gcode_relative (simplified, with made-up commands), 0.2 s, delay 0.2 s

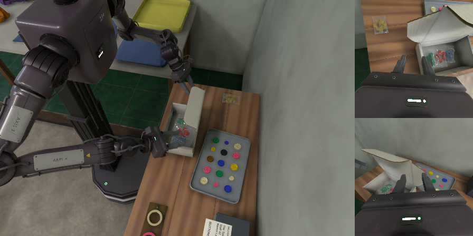R 467 -188 217, 77 54 -33, 58 -81 2, 43. L 447 141 150, 54 -22 -82, -26 -96 8, 42. Base. Camera 568 -634 997, -14 56 -81, 97 23 0

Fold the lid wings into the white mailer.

T1 G91 G1 X1.6 Y-9.5 Z-7.0 A-1.2 B1.9 C1.8 S50.0
T2 G91 G1 X6.2 Y6.6 Z10.2 A-1.5 B-5.3 C-5.3 S49.3
